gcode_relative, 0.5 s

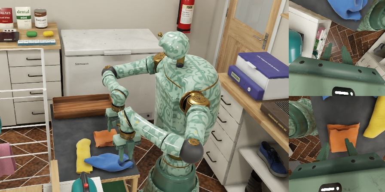R 380 -36 84, 9 0 -100, 98 20 9, 50. L 402 296 169, 0 0 -100, -98 -17 0, 31. Base. Camera 712 1371 1132, -28 -82 -50, -96 28 8

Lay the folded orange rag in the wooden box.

T1 G91 G1 X-10.8 Y-15.2 Z-20.4 A1.0 B0.3 C-9.6 S50.3
